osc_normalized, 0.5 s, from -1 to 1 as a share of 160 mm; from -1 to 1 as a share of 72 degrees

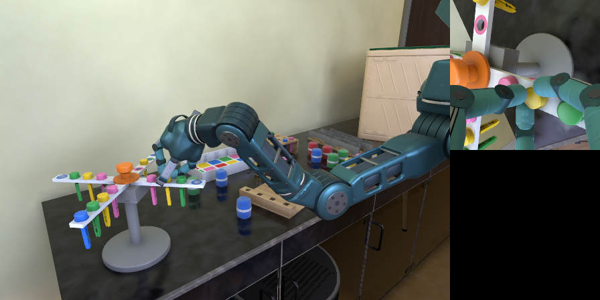R 317 623 216, 54 32 -78, -67 -39 -63, 12, tips 0 -7 146, 16 9 151, -15 9 150. Base. Camera -303 754 475, 86 -40 -32, -43 -90 -4

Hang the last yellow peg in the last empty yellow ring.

[0.005, -0.005, 0.007, 0.000, 0.000, 0.000, 0.99, 0.000, 0.000, 0.000, 0.000, 0.000, 0.000, 0.000, 0.000, 0.000, 0.000, 0.000, 0.000]
